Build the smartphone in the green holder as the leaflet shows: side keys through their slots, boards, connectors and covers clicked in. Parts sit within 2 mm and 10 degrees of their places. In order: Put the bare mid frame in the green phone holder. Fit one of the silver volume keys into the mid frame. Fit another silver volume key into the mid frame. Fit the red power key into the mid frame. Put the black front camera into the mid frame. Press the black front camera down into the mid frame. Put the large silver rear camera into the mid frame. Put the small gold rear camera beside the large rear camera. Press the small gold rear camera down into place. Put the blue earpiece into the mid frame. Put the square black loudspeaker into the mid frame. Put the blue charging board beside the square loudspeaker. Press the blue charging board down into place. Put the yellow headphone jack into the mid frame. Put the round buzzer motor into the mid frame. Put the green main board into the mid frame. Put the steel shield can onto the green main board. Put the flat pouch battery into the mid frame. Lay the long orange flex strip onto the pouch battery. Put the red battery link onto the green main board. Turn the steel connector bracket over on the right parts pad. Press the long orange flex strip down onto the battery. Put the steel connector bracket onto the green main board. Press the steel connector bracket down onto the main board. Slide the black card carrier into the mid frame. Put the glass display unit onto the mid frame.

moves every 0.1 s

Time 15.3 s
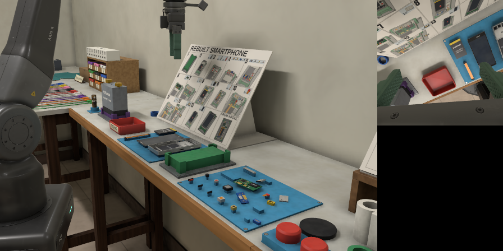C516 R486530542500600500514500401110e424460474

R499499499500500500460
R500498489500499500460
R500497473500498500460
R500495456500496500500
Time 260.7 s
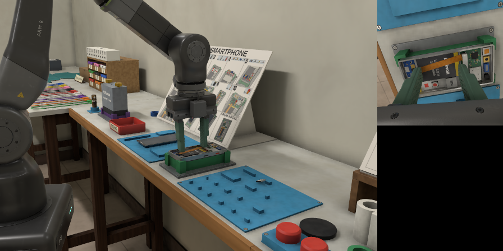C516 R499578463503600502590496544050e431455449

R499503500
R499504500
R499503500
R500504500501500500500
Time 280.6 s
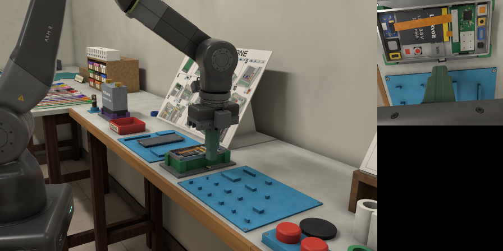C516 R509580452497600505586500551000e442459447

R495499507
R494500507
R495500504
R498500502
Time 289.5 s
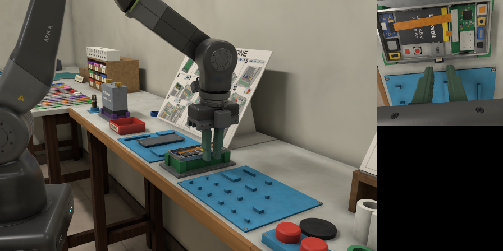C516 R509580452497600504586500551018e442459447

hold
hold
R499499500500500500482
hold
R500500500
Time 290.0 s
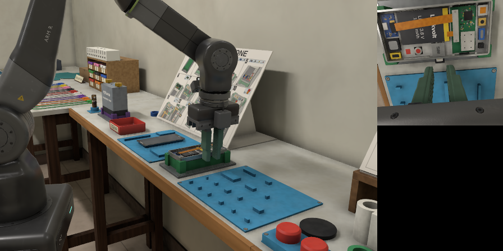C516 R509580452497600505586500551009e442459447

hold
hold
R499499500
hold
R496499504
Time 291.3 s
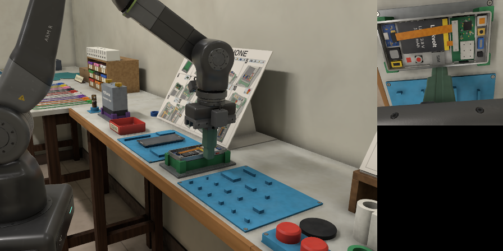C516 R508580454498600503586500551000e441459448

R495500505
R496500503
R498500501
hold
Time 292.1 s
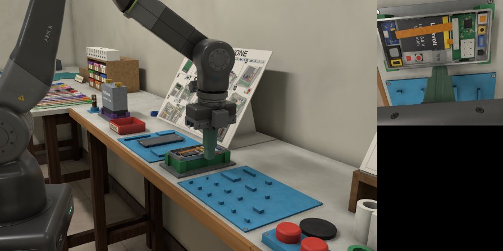C516 R508581453498600504586500551000e442459448

R500499499
R498498501
R498499502
R498500503
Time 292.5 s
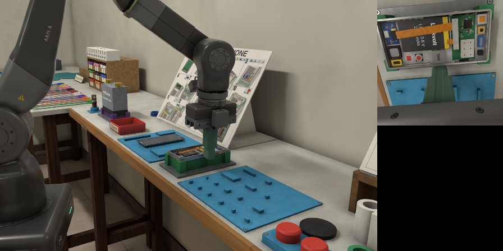C516 R508580454497600504586500551000e442459448

R498500503
R497500502
R496500501
R496500504
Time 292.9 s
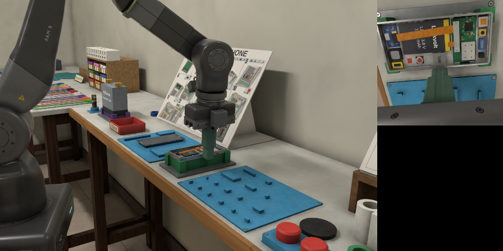C516 R508581454498600504586500551000e441459448

R496500507
hold
hold
R497500503
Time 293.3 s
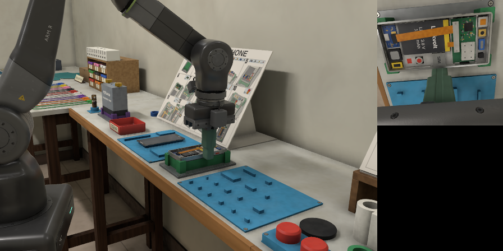C516 R508581454498600503586500551000e441459448

R499500501
R499500500
hold
hold
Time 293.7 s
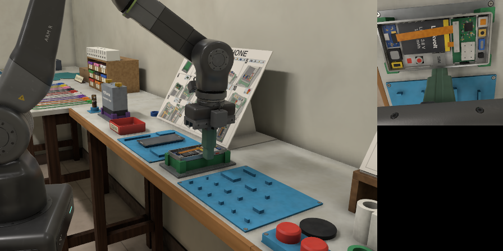C516 R508581454498600504586500552000e441459448

R500499500
R501498498
R501493497
R499487498500502500500
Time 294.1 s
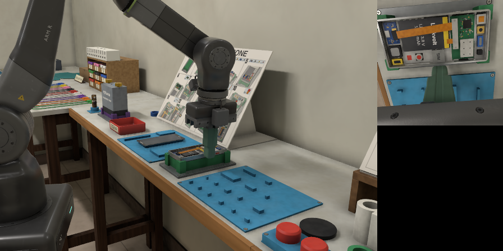C516 R508579454497600504586500551000e441459447

R495484503499513499500
R491485508498526499540
R489487509497532499540
R490490509497530499540
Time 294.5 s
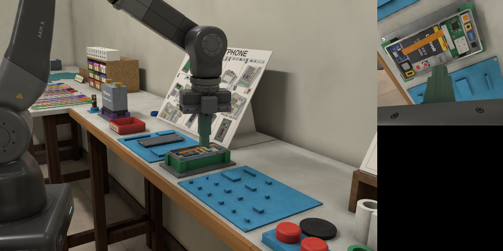C516 R505573457500600501599500516000e434456447

R494494505498519500540
R498498502499507500540
R499500500500501500540
R499500500500500500526
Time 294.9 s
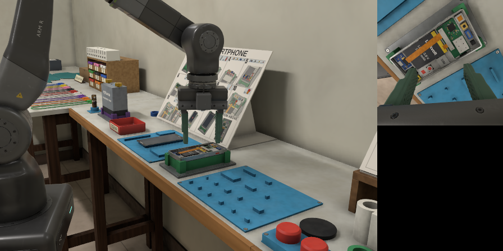C516 R504572458500600500600500505070e432455448

hold
hold
R494496508500507500497
R488494519500514500500
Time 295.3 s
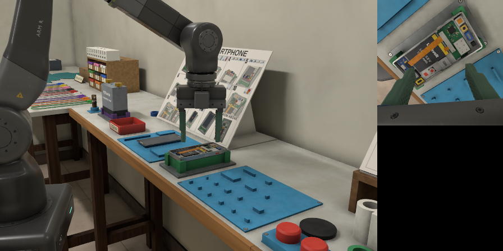C516 R503572459500600500600500501070e432455448

R480496532500520500500
R474501542500524500500
R471505548500527500500
R471508550501528500500
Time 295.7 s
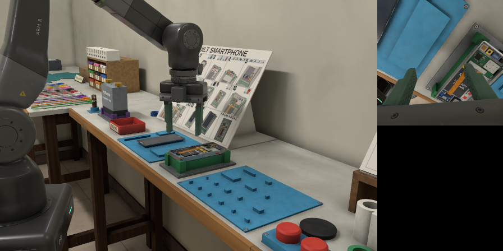C516 R492572479500600499592499462067e426454452

R471510550501529500500
R471511548501529500500
R474512543501528500500
R478511537501526500500
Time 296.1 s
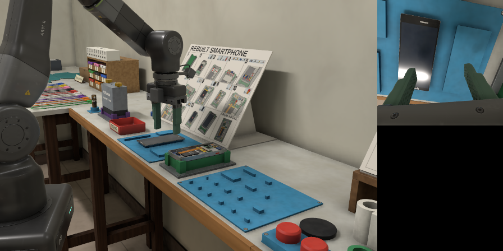C516 R480577499501600500569499427067e423455460

R484511527501522501500
R489510517500518501500
R495506508500510500500
R498502502501503500500
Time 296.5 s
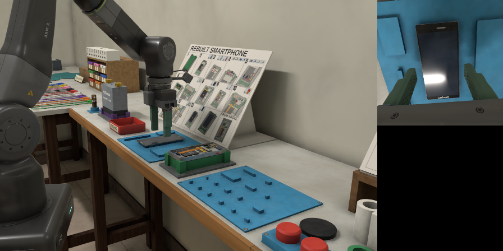C516 R476581506500600499552499414067e424457466

hold
hold
R500499499500500500500
hold
R500503499
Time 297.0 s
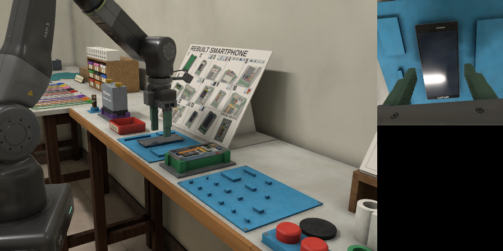C516 R476581505500600500551500414067e424457466

R500511499
R500513499
R500509500
R500505500
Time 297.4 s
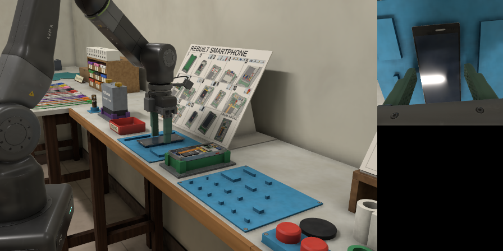C516 R476585505500600500552500414067e426458468

hold
hold
R499499499500500500488
hold
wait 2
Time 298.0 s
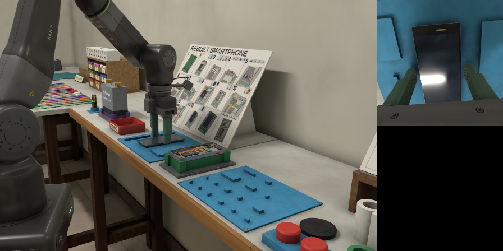C516 R476586506500600500552500414058e426459469

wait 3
R500499499500500500497
R500499499500500500497
R500500499500500500497
R500500499500500500497
hold
hold
R499494499500500500497
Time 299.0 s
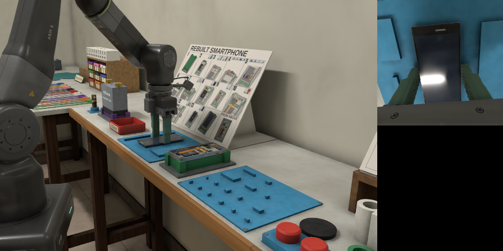C516 R476586505500600500552500414058e426459469

R500489498500500500497
R506483489
R514481476
R523482461
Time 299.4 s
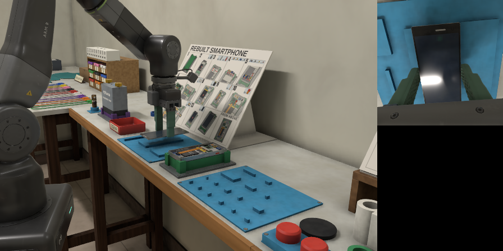C516 R481579499500600500552500414058e425456464

R529486450
R532490444
R533494444
R530498449
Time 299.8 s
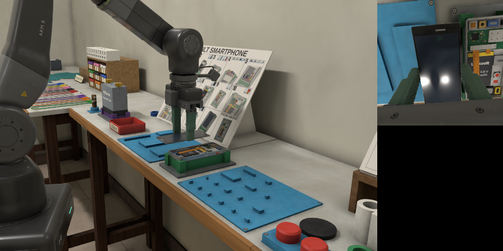C516 R494575475499600500552500414058e428455454

R526501456
R519505468500500499500
R512507479
R505505490
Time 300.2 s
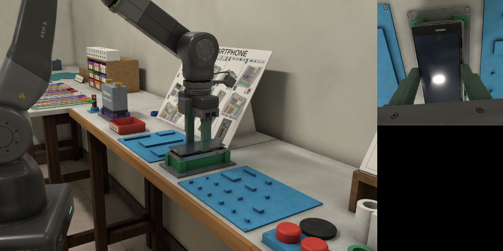C516 R502577463500600501551501414058e434456450

R501501496
hold
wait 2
R499500501
R499501501
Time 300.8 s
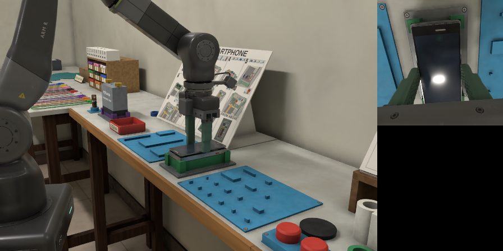C516 R502577463500600500552500414058e434456450

R500502500
R500502499
R499501499500500500505
hold
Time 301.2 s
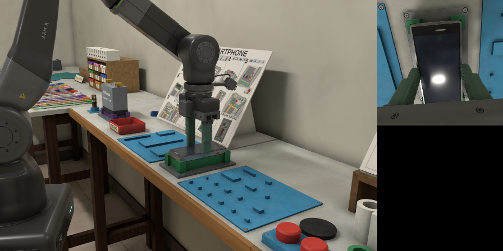C516 R502578463500600500552500414058e435457451

R499499500
hold
hold
hold
hold
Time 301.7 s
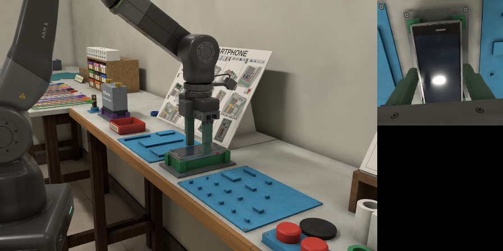C516 R502578463500600500552500414063e435457451

R500497500
R500494500500500500467
hold
hold
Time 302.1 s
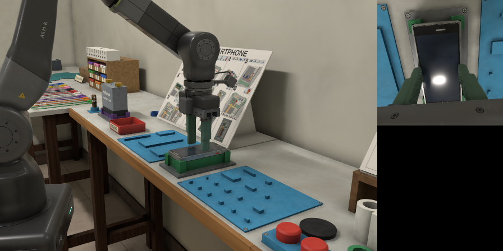C516 R502577463500600500552500414040e434456450

hold
hold
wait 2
R499501499
R499502499
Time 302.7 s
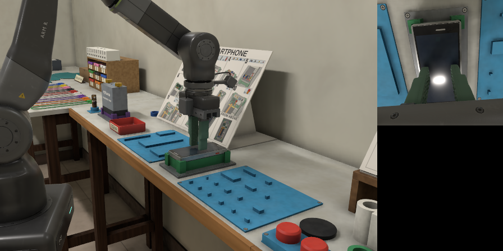C516 R502577463500600500552500414030e434456450

R499503499
R499503500
R499502500
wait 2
R499504500
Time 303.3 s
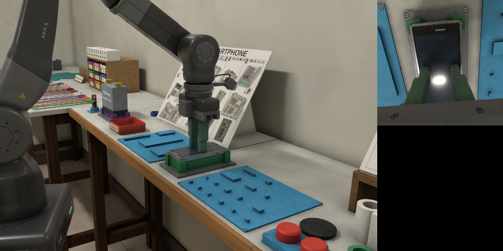C516 R502578463500600500552500414030e435457451

R499507500
R499511500
R499514500
R499513500
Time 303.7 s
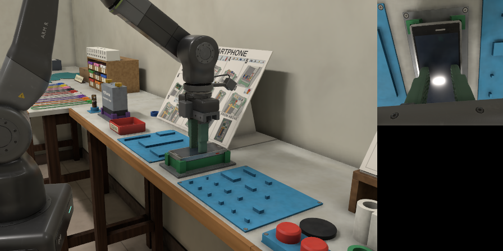C516 R502579463501600500552500414030e435457451

R499512500
R499507500
R499501500
R499500500
hold
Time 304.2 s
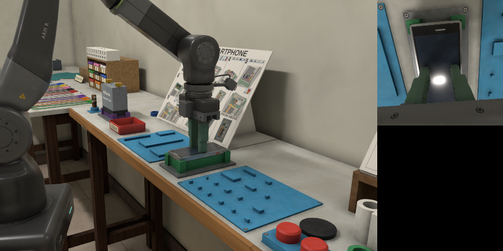C516 R502578463500600500552500414030e435457451

hold
R499498500
R498493499
R494481496
R487469492500500500540
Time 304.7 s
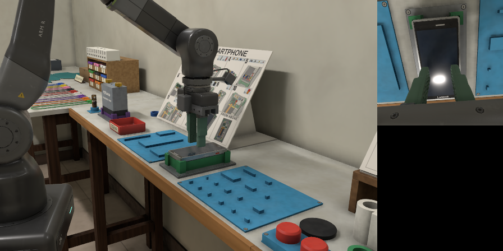C516 R500573462500600500552500414030e432456449

R480459488
R476455486
R479461487
R484472490
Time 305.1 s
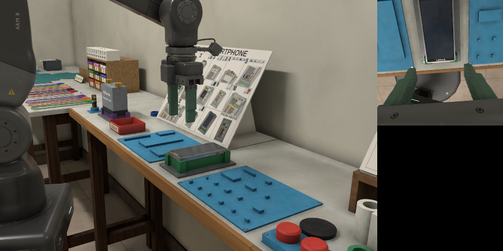C516 R491556457500600500552500414070e415451441

R492486495
R497496498
hold
R500500500
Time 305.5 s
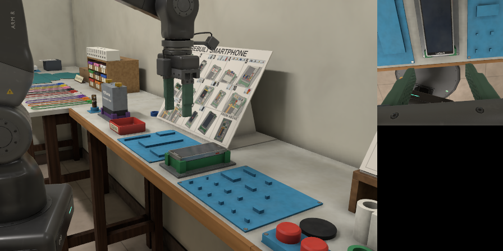C516 R490554456500600500552500414070e411450440

hold
hold
R500500500
hold
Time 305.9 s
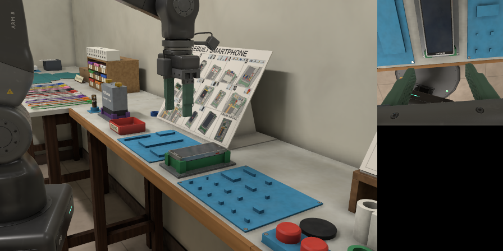C516 R490554456500600500552500414070e411450440

R500500500
hold
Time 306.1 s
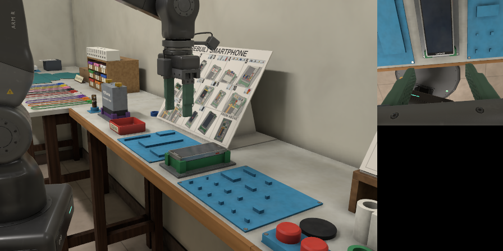C516 R490554456500600500552500414070e411450440

hold
hold
hold
hold
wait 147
done
